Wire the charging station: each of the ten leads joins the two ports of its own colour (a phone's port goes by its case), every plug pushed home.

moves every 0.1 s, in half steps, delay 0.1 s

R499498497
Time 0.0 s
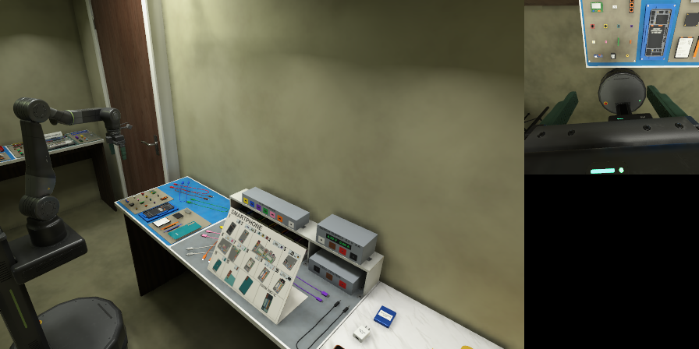C525 R304673665500600500577500437110e257589589

B500499500
B501495500
R501500498 B502489499
B503484499
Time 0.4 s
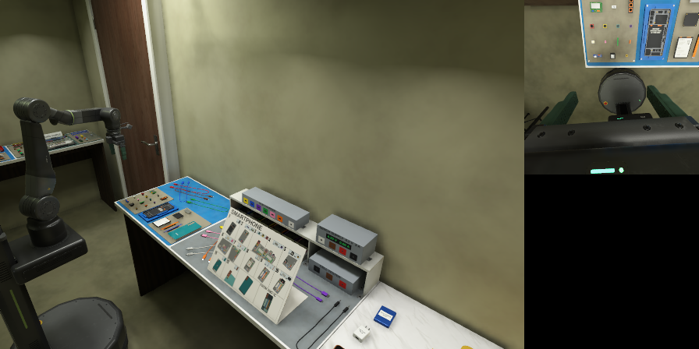C525 R305673664500600500577500437110e258589588

B503479499
B504474499
B505469498
B506465498
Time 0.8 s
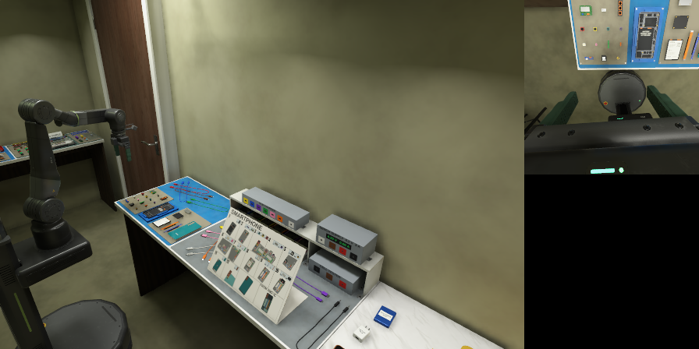C525 R314673658500600500577500436110e266589584

B506460498
B507456498
B508452498
B509448498
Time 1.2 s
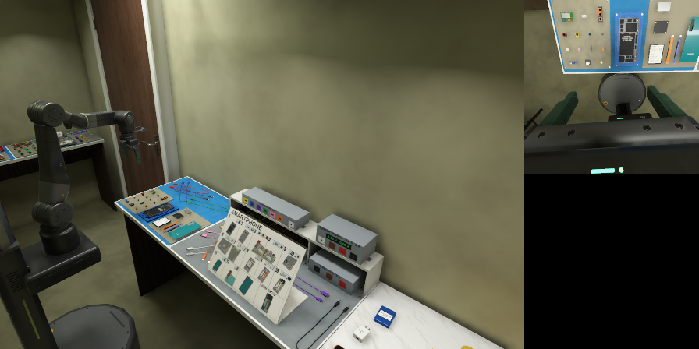C525 R331673649500600500577500436110e282589575

B509445497
B509442497
B510438497
B510436497
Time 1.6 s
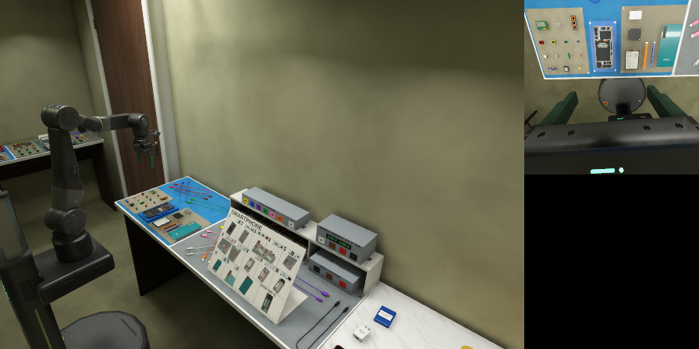C525 R354673635500600500576500435110e303589562

B510434496
B511432496
B512430497
B511429497
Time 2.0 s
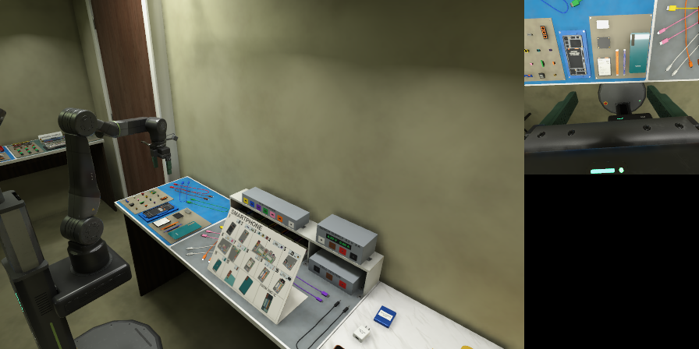C525 R381673618500600500575500434110e329589546

B511429496
B511428496
B512428496
B512429496
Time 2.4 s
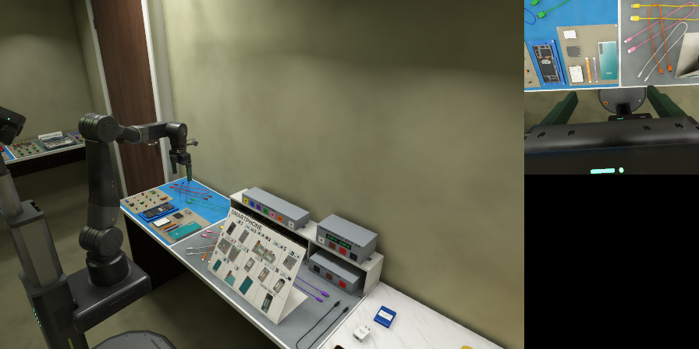C525 R410673600500600500575500434110e357589529

B511430496
B511430497
B511432497
B511434497
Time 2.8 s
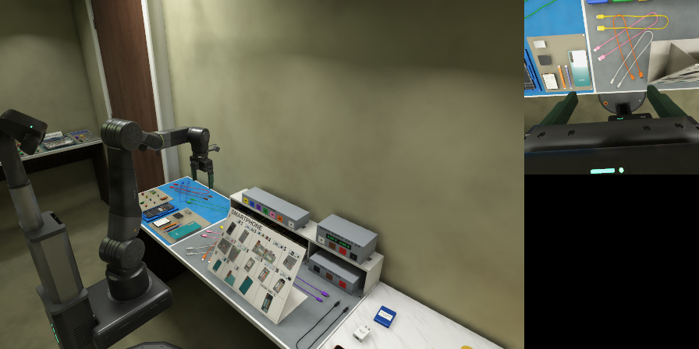C525 R441673580500600500574500433110e390589507

B510436497
B510438497
B509441497
B509445497
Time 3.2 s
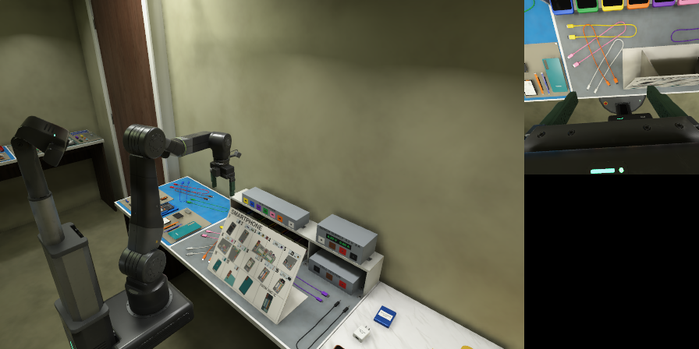C525 R466673564500600500573500432110e414589492

B509448497
B508452497
B507456498
B506460498
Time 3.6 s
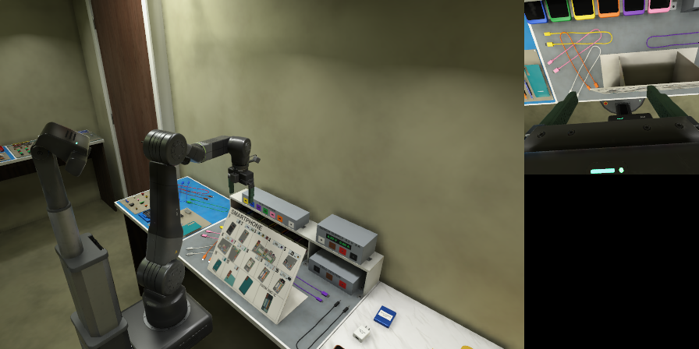C525 R483673553500600500573500431110e429589482

B506465498
B505469498
B504474499
B503479499
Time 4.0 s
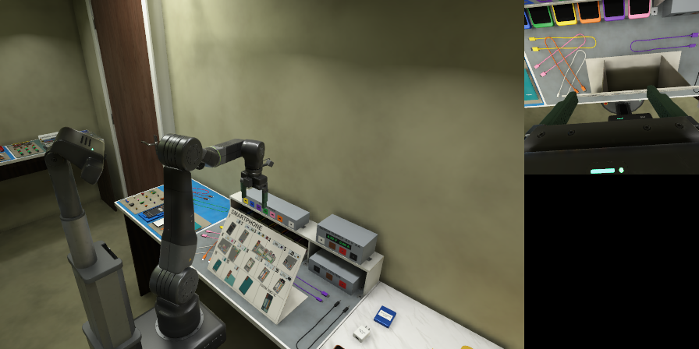C525 R496673544500600500572500431110e442589473

B503484499
B502489500
B501495500
hold
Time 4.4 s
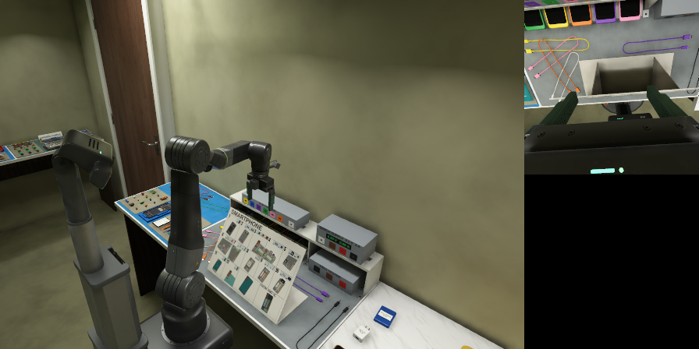C525 R502673540500600500572500431110e449589468

hold
hold
hold
R502500494497510501495
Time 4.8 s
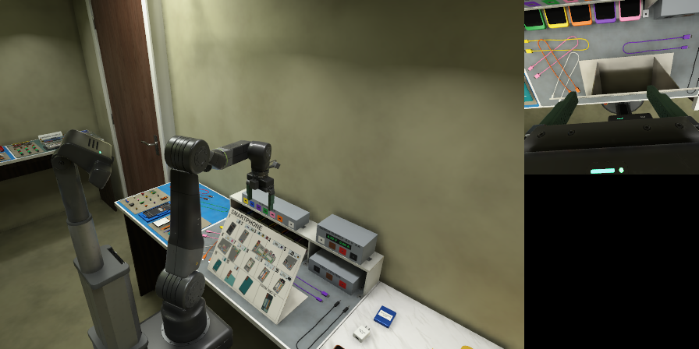C525 R501673540500600500572500431110e449589468

R503500493495522502500
R507500490490534504494
R509498484487544505500
R510500482485550505494
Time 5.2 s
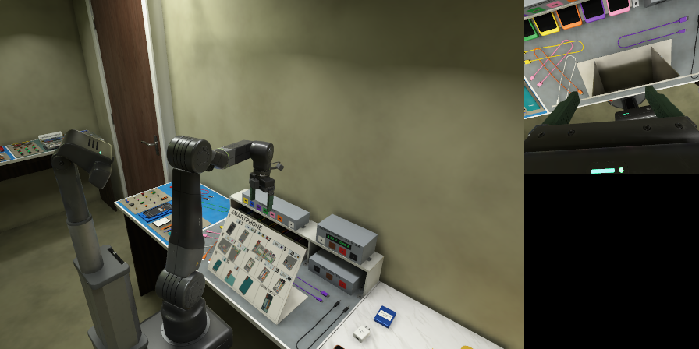C525 R502674538497600494557497418104e450590470

R510502481482554506500
R510504481481556505494
R511504483481554503500
R510506482480554502494
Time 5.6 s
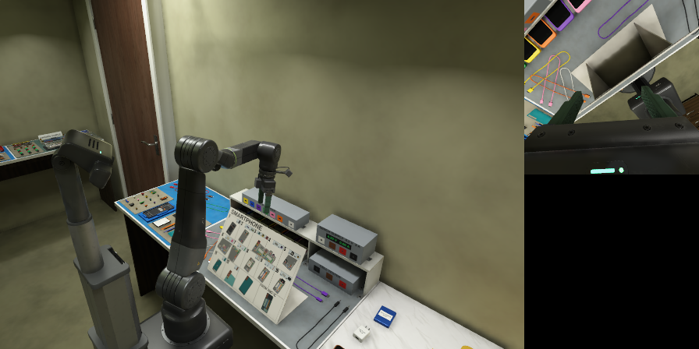C525 R505674535489598484519486403093e454592475

R510508481480554500500
R510508481478552500494
R510508481477552499500
R510512482477552499494
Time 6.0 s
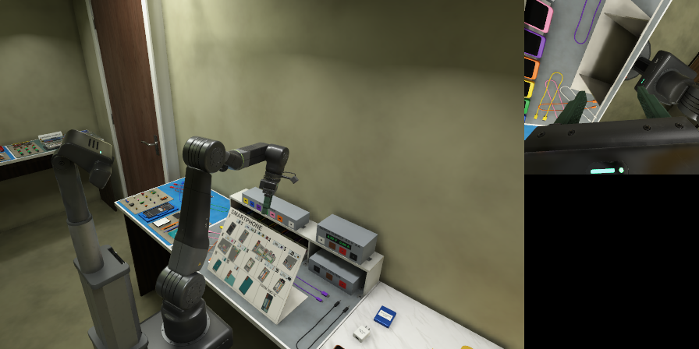C525 R508676531480595474479470407081e459594480

R510514482475550498500
R510512482476546496494
R505516483479540498500
R494530478485528500494
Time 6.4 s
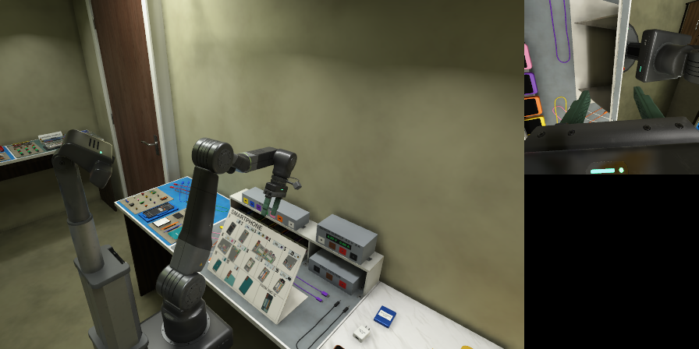C525 R510680527469589466445454430069e466597485

R486544477491516501500
R481546477498506499494
R481544479
R481544479500500500494
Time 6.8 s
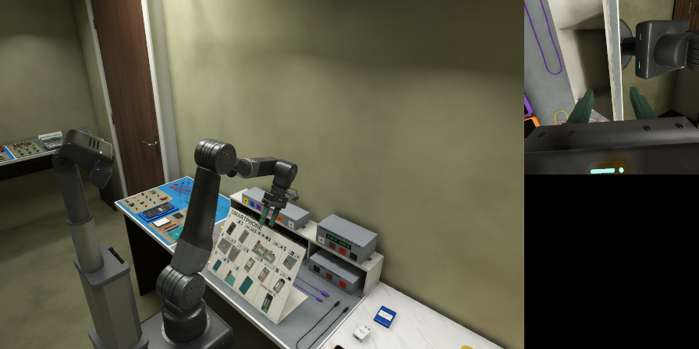C525 R507689523467588465440452437057e466598486

R482542481
R487534486
R489524489
R494512493
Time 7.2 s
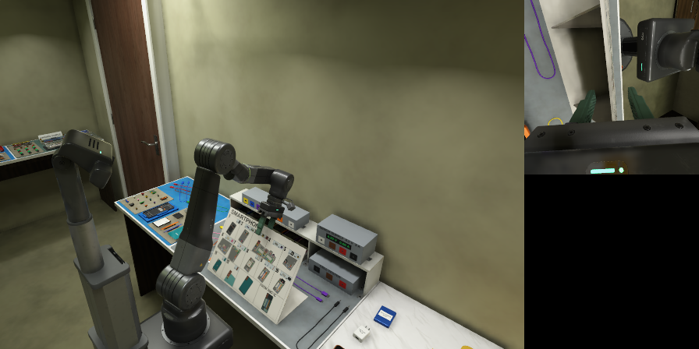C525 R504697519466587465440451437051e466598486

R497502497500500500494
hold
R499498497501500498494
hold
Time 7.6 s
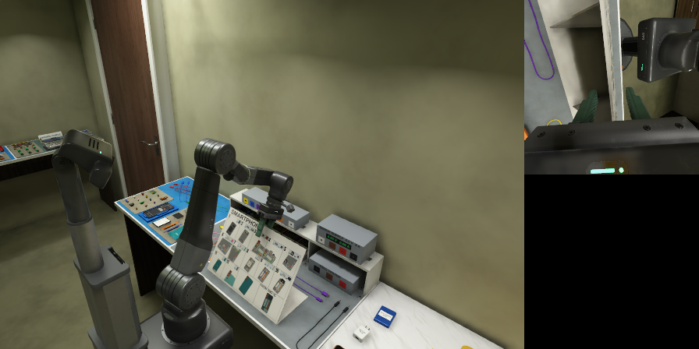C525 R503698519466587465440451437039e466598486

R499498497500500500494
R498500499
R498500499500500500494
hold
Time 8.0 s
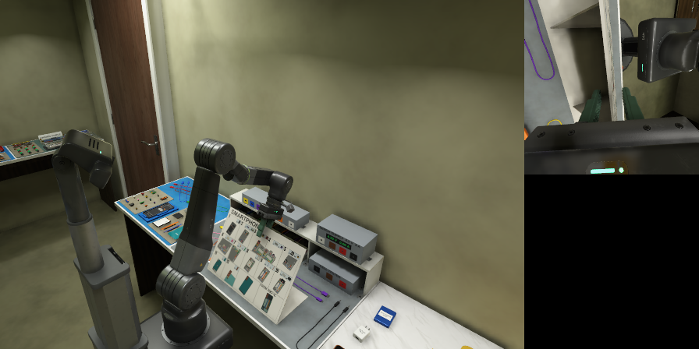C525 R503699519467587465440451437027e466598486

R499498497500500500494
hold
R499498497500500500494
hold
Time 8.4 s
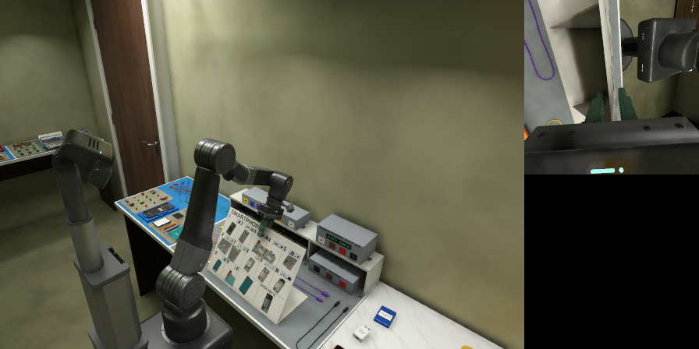C525 R503698519467587465440451437015e466598486

R498500499500500500495
hold
R498498499500500500497
R499498497
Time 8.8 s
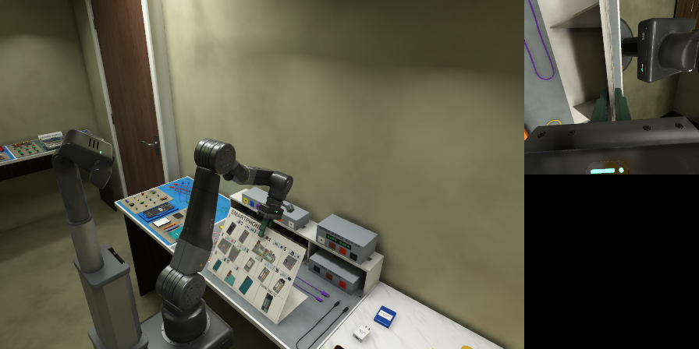C525 R503698519467587464440451437003e466598486

R501500498503500499497
hold
hold
R498480499503498499504
R499458497
